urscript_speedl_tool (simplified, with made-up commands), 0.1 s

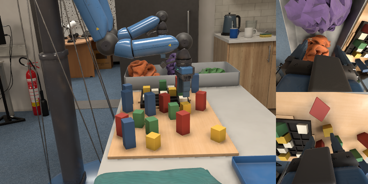R 181 376 1090, 0 100 0, 20 0 -98, 55. L 136 294 1586, 0 100 0, -4 0 -100, 94. Base. Camera 480, -2 32 95, 100 6 0

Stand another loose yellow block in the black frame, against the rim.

right: speedl(in_tool([-0.007, 0.074, 0.046, 0.05, 0.00, -0.06]), a=5)
right: rq_move(107)
left: speedl(in_tool([0.000, 0.000, 0.000, 0.00, 0.00, 0.00]), a=5)
left: rq_move(0)
set_base([0.000, 0.000, 0.00])
